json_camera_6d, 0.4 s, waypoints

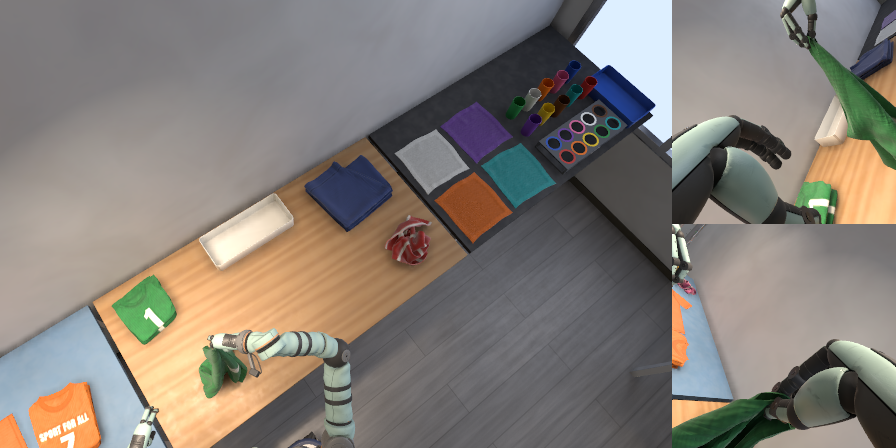R -356 353 1389, -50 27 82, -85 -34 -40, 0, tips 13 35 105, 18 41 105, 3 39 106. L -518 565 1350, -3 0 100, -8 100 0, 51, tips 12 -8 104, 18 -71 105, 3 -71 105. Base. Camera 2662, 5 -39 -92
{"right": {"position": [-0.356, 0.353, 1.389], "rotation": [-0.168, 0.901, -0.400, -0.850, -0.338, -0.404], "gripper": 0.000, "thumb": [0.013, 0.035, 0.105], "index": [0.018, 0.041, 0.105], "middle": [0.003, 0.039, 0.106]}, "left": {"position": [-0.518, 0.565, 1.350], "rotation": [0.996, 0.079, 0.030, -0.079, 0.997, -0.004], "gripper": 0.051, "thumb": [0.012, -0.008, 0.104], "index": [0.018, -0.071, 0.105], "middle": [0.003, -0.071, 0.105]}, "base": [0.000, 0.000, 0.000]}

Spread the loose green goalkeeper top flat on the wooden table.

{"right": {"position": [-0.348, 0.350, 1.383], "rotation": [0.033, 0.949, -0.312, -0.863, -0.130, -0.488], "gripper": 0.000, "thumb": [0.018, 0.072, 0.081], "index": [0.015, 0.017, 0.091], "middle": [0.005, 0.026, 0.098]}, "left": {"position": [-0.518, 0.565, 1.351], "rotation": [0.996, 0.079, 0.030, -0.079, 0.997, -0.005], "gripper": 0.051, "thumb": [0.013, -0.008, 0.104], "index": [0.019, -0.071, 0.105], "middle": [0.004, -0.071, 0.105]}, "base": [0.000, 0.000, 0.000]}
